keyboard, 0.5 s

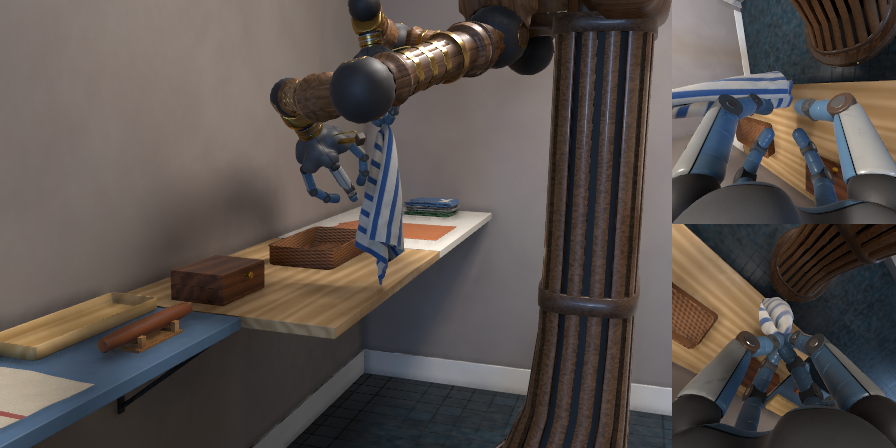R 121 52 2020, 19 98 -4, -38 3 -92, 0, tips 0 -11 178, 10 -1 179, -2 2 173, -14 1 180. L 29 209 1863, 45 74 50, 35 37 -86, 49, tips 0 34 179, 34 -1 179, 1 -34 179, -34 -1 179. Base. Camera 494, 0 16 99, 100 -1 0

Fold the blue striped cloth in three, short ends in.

R> a61 r4 w25 k3 q20 j4 L> a24 f16 w44 i18 e1 l5 x2 thumb 0 -1 0 index -1 0 0 middle -1 1 0
